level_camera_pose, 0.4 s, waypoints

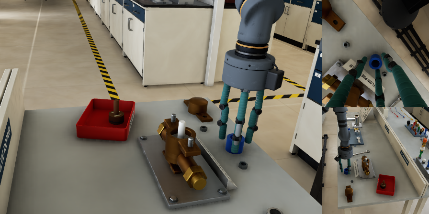R 192 367 639, 0 100 0, 96 0 30, 54. Camera 396, 2 42 91, 100 -6 0
R548592410500600500596500530054

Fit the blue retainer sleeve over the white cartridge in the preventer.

R548592410500600500596500530035
